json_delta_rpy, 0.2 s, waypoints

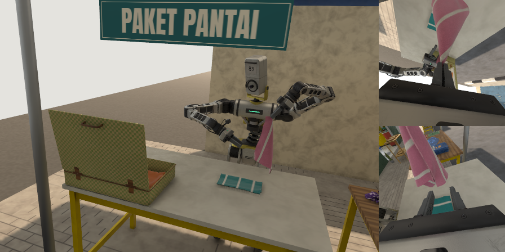R 490 -27 282, 8 89 -45, 100 -9 -1, 39. L 454 130 468, 17 -57 -80, 96 29 0, 3. Base. Camera 1986 142 808, -91 -30 -28, -33 94 6

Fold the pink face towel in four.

{"right": {"position": {"x": -0.3, "y": 0.0, "z": 0.3}}, "left": {"position": {"x": -3.4, "y": -1.3, "z": 1.6}, "rotation": {"roll": 0.0, "pitch": 0.1, "yaw": 5.7}}}
